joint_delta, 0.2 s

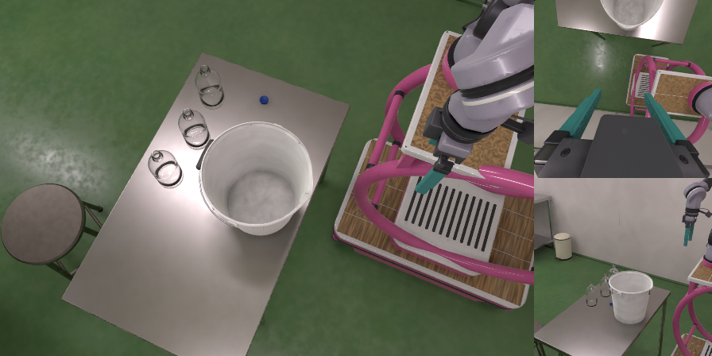R joints -79 5 -1 101 -25 87 51, 315 362 1307, 0 2 -100, 4 -100 -2, 80. Camera 436 705 1971, 16 -30 -94, -92 -40 -3

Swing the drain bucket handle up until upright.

R541498485536551418411476
